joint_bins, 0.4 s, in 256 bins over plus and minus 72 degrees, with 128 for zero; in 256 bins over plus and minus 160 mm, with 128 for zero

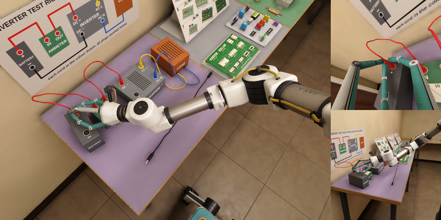R joints 45 31 -82 83 -31 -23 -104, 729 32 130, 81 48 -35, -15 -41 -90, 11, tips 0 -13 199, 16 5 200, -6 -2 196. Torso joints 463. Base. Camera 267 91 819, 28 -37 -88, -76 -65 3

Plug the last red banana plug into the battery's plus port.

170 123 93 140 209 111 107 35 128 123 128 130 132 128 120 136 130 128 128 128 128
